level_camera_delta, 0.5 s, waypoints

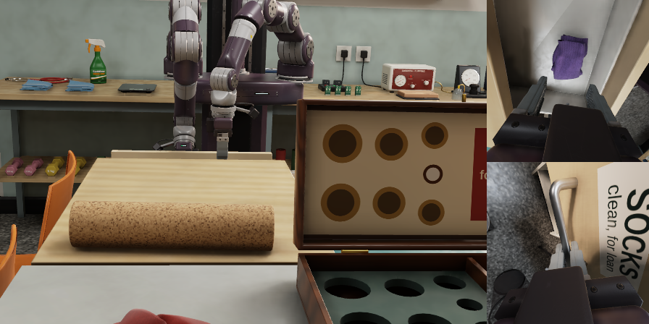R -166 553 1800, 6 78 -63, 5 -63 -77, 13. L -47 433 1665, 0 100 0, -5 0 100, 72. Base. Camera 1211, 1 26 97, 100 -3 0

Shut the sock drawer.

R500500501500500500499 L516432502501500499500 B500500500
